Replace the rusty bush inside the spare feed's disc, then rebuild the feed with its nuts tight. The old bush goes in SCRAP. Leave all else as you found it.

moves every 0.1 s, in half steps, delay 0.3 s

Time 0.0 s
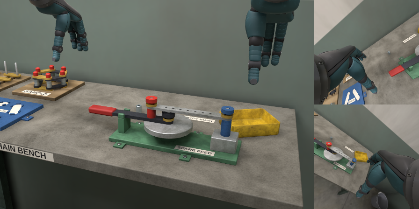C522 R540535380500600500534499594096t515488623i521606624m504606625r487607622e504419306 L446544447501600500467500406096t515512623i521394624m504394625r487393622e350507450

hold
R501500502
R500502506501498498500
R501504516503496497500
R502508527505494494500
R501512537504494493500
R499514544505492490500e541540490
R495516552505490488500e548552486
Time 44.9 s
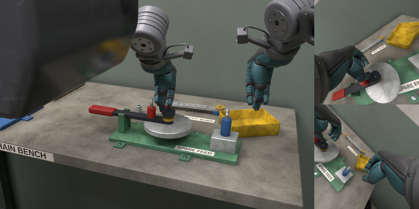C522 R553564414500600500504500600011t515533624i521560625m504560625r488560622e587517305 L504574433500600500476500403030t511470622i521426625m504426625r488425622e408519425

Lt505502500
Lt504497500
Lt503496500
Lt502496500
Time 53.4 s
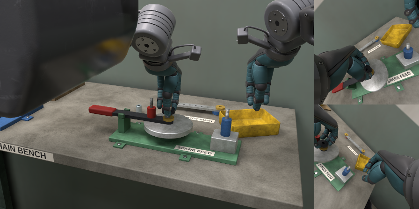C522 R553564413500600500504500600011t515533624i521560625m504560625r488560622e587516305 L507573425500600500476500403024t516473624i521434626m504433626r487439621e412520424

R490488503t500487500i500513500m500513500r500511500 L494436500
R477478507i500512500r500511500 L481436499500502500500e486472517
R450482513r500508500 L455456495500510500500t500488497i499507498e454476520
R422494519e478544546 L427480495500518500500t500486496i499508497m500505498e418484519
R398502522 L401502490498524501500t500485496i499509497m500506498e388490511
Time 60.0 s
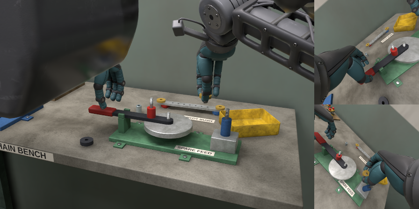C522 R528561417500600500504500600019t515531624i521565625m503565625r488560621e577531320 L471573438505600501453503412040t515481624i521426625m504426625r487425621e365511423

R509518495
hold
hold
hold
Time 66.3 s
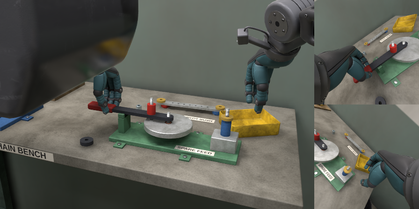C522 R553564413500600500504500600037t515521624i521573625m504574625r488574621e587516305 L470577438512599497453503412020t516472624i520435625m502438625r488440621e362512421

hold
Lt505452472r500506498
hold
L501496502
L500484500
L500470500499498498500
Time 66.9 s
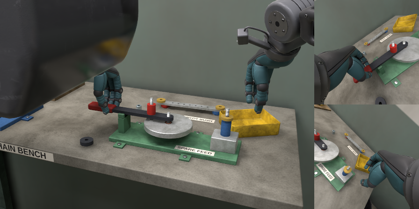C522 R553564413500600500504500600037t515521624i521573625m504574625r488574621e587516305 L470577438512599497453503412020t516472624i520435625m502438625r487440621e362513421

L499462502e493480506
L499462502
L501462502499500498500
L500462500
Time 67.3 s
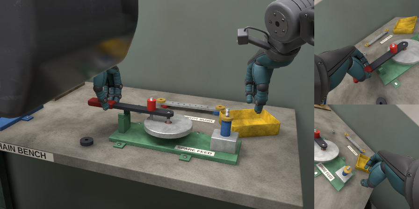C522 R553564413500600500504500600037t515521624i521573625m504574625r488574621e587516305 L470573438513599497454503411020t515472624i520435625m502438625r487440621e362512421

L500458500499500496500
L499456502
L494462508
L486472517
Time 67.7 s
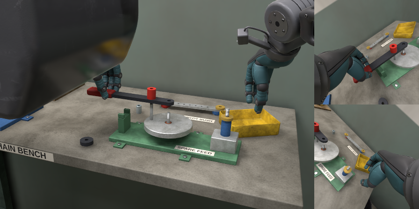C522 R553564413500600500504500600037t515521624i521573625m504574625r488574621e587516305 L470566438513599496453503412020t515471624i520435625m502438625r487440621e361508422

L473486535
L457502553e466478485
L445514567e456476480
R500500500 L438516573t504452473i500530486
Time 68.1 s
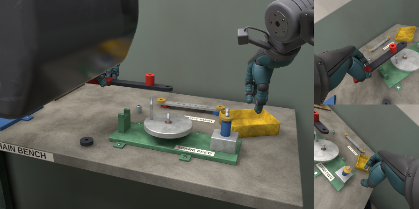C522 R553564413500600500504500600037t515521624i521573625m504574625r488574621e587516305 L469559441514599496453503412020t516471624i520435625m502438625r487440621e359505422

L436516578
L438516577
L441516574
L445520567
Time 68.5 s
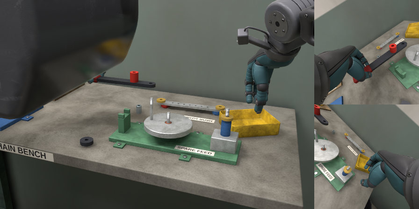C522 R553564413500600500504500600037t515521624i521573625m504574625r488574621e587516305 L458562454514599496453503412020t515471624i519435625m502438625r487440621e351501418

L459534550
L474552531
L489572512e511520503
L497582503e516524506
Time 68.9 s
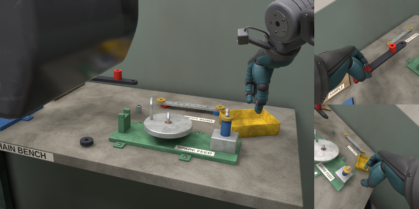C522 R553564413500600500504500600037t515521624i521573625m504574625r488574621e587516305 L446566468514599496453503412020t515471624i519435625m502438625r487440621e345499414

L502576499
L500560500500500500500
L502542499504500505500
L502528499505500511500
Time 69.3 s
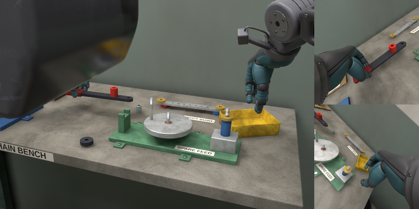C522 R553564413500600500504500600037t515521624i521573625m504574625r488574621e587516305 L444581471514599496453503412020t515471624i519435625m502438625r487440621e346502414

L502520499
L500516500503500503500t501462483i501524490m502513495r501504499
Lt500486496i501508498m501504499r500501500
L500502500t500501500i499499500m500499500r500499500
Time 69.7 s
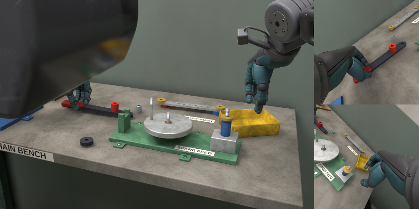C522 R553564413500600500504500600037t515521624i521573625m504574625r488574621e587516305 L444589471509600498453503412020t515471624i519435625m502438625r487440621e350507415

Lt500502500i499496500m499497500r500497500
Lt500504499i499495500m499495500r500495500
Lt500510500i501489500m500488500r500487500
Lt500508500i501493500m501490500
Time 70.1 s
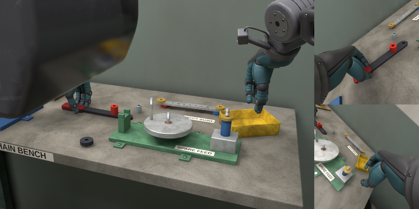C522 R553564413500600500504500600037t515521624i521573625m504574625r488574621e587516305 L444591471509600499453503412024t515474624i519434625m503437625r487439622e351508415

Lt500503500i502498500
Lm502499500r501498500
Lm501501500
Lt500499500
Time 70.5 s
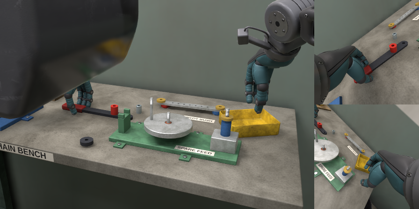C522 R553564413500600500504500600037t515521624i521573625m504574625r488574621e587516305 L444591471509600499453503412042t515482624i520424625m503426625r487427622e350508415

hold
hold
hold
Lt500499501
L499500498
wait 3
L502478499
L503452497
L519434486t500500499
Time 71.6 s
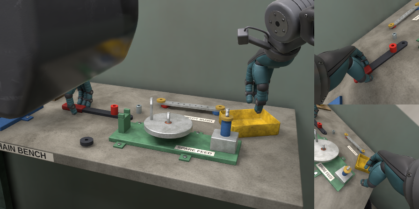C522 R553564413500600500504500600037t515521624i521573625m504574625r488574621e587516305 L444591471509600499453503412039t515480625i521426625m504426625r488426622e350508415

L537436472501498502500
L563446454499496504500e527496521
L580456440499494504500e544506528
L589460434499494504500e558512533
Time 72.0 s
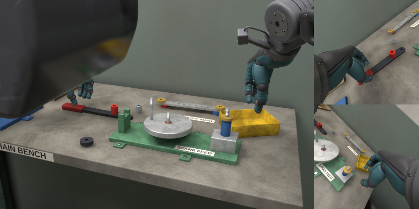C522 R553564413500600500504500600037t515521624i521573625m504574625r488574621e587516305 L446582469509600499453503412039t515480624i521426625m504426625r488426622e349506415

L588462432501494504500e566518532
L589462434501496504500e572516532
L589462434501494504500e583516531
L589462434499494504500e592516529
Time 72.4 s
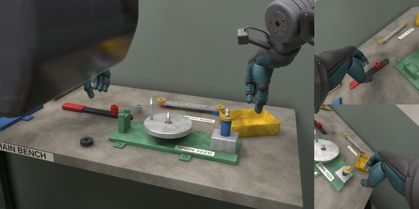C522 R553564413500600500504500600037t515521624i521573625m504574625r488574621e587516305 L459574459507600499456502410039t515480624i521426625m504426625r488426622e356506420

L589462434501494504500e602512526
L589462434501494504500e604510521
L589462434501494504500e609506515
L587462436499496504500e611504508
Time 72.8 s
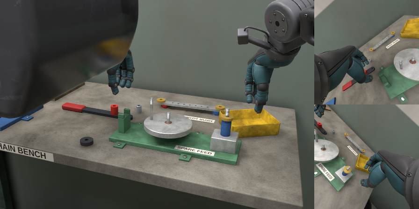C522 R553564413500600500504500600037t515521624i521573625m504574625r488574621e587516305 L479565444504600500461501408039t515480624i521426625m504426625r488426622e373510426

L583466437499496504500e609502501
L571480445501496502500e594506493
L556498458501496502500e572508489
L530524476e541512490
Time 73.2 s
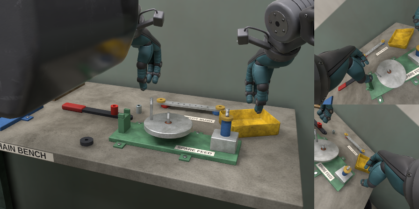C522 R553564413500600500504500600037t515521624i521573625m504574625r488574621e587516305 L497557430501600500464500407039t515480624i521426625m504426625r488426622e395511429

L512538490e514514492
L501530498
L500512500
hold
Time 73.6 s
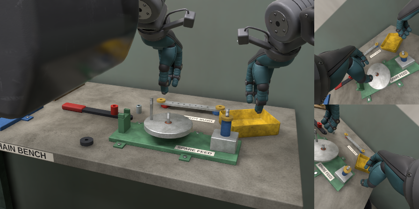C522 R553564413500600500504500600037t515521624i521573625m504574625r488574621e587516305 L506558423500600500466500406039t515480624i521426625m504426625r488426622e410512428

hold
hold
Lt500502501i500497500
L500500500t499515502i500482499m500490500r500496500
Lt499534498i500462493m500475498r499480499
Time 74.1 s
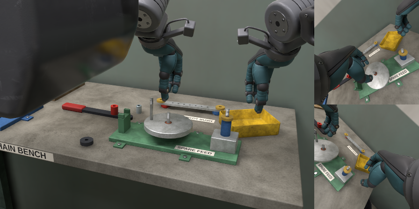C522 R553564413500600500504500600037t515521624i521573625m504574625r488574621e587516305 L506561423500600500466500406039t515480624i521426625m504426625r488426622e410514427

Lt500546487i500454485m500458491r500466495
Lt500540481m500455483r500457488
Li500480488r500465485
Lt500510491
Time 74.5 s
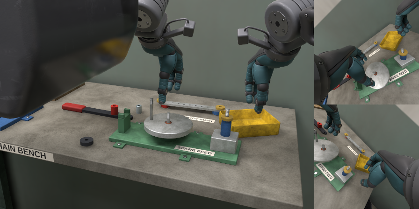C522 R553564413500600500504500600037t515521624i521573625m504574625r488574621e587516305 L506561423500600500466500406086t514504625i521398622m504408624r487413622e410514427

Lr500490493
hold
L500510500t500498501i500503502m500501500r501500500
L500530500t500493505i500507504m500503502
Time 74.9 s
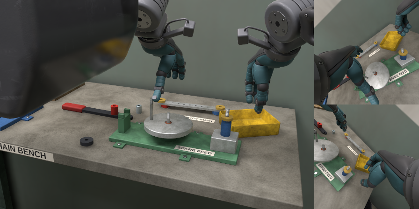C522 R553564413500600500504500600037t515521624i521573625m504574625r488574621e587516305 L506561423500600500466500406096t515536607i521371608m504370609r487372607e410514427

L500554500t500497502i500504502m500501500r500502501
L499574498t500492505i500505503m500502501
L499576498t500502498i500497498m500500501e498526488
L500564500t500503498e499518490
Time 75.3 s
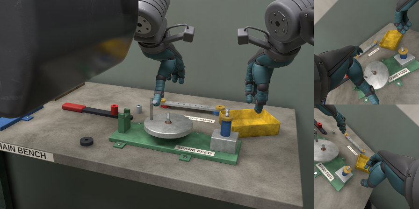C522 R553564413500600500504500600037t515521624i521573625m504574625r488574621e587516305 L506565423500600500466500406096t515533609i521375610m504372609r488371606e410515427

L501538502
L500518500
hold
hold
